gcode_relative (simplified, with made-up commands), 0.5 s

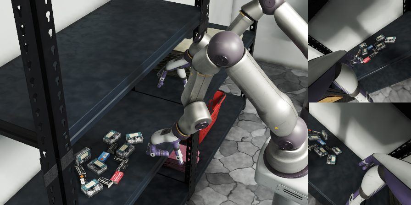R 615 0 815, 0 0 -100, 94 33 0, 106, tips 16 -12 136, 28 115 137, 5 109 138, -17 113 134. L 384 372 787, 0 0 -100, -94 -33 0, 71, tips 17 12 136, 28 -114 137, 6 -37 99, -11 -30 89. Camera -320 1315 1811, 52 -65 -56, -78 -62 0

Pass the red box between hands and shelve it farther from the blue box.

T1 G91 G1 X0.0 Y0.0 Z0.0 A0.0 B0.0 C0.0 S71.6
T1 M100 (middle) 0.0 -59.4 -39.2
T1 M100 (ring) 5.8 -74.8 -45.1
T2 G91 G1 X0.0 Y0.0 Z0.0 A0.0 B0.0 C0.0 S71.3
